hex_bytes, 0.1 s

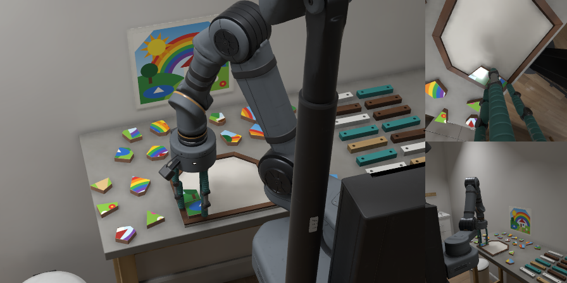R -64 1130 1124, 0 100 0, 100 0 6, 55. Base. Camera 1947, -1 64 77, 100 2 0

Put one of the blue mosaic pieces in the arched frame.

8008008008097F78077AB800800800
